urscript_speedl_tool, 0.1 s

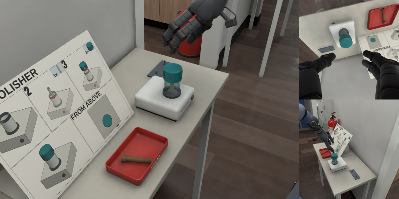R 90 457 830, -48 86 16, -64 -22 -73, 80, tips 0 -52 177, 15 50 178, -15 50 178. Camera 1566, 0 63 78, 100 0 0

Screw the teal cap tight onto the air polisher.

halt
